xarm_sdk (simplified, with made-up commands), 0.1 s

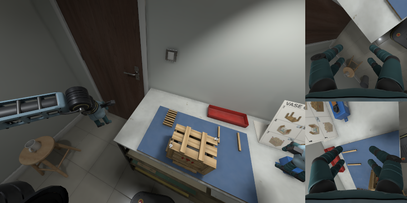R 334 -499 243, 27 -26 -93, -77 52 -37, 60, tips 19 -38 131, 19 38 131, -19 38 131, -19 -38 131. L 433 310 248, 37 7 -93, -80 -48 -36, 60, tips 18 38 131, 19 -38 131, -19 -38 131, -19 38 131. Base. Camera 132 11 712, 68 10 -72, 14 -99 0
right.set_servo_cartesian([333.8, -498.5, 243.1, -158.4, -3.8, -125.3])
right.set_gripper_position(453)
right.move_thumb(18.8, -38.2, 131.3)
right.move_index(18.6, 37.6, 131.1)
right.move_middle(-18.6, 38.2, 131.0)
right.move_ring(-18.6, -38.2, 131.0)
left.set_servo_cartesian([432.7, 310.4, 247.6, -159.0, -7.0, -61.4])
left.set_gripper_position(453)
left.move_thumb(18.4, 37.9, 131.4)
left.move_index(18.6, -37.9, 131.2)
left.move_middle(-18.6, -37.8, 131.2)
left.move_ring(-18.6, 37.9, 131.2)
base.move(0.0, 0.0, 0.0)

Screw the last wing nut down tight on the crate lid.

finish()
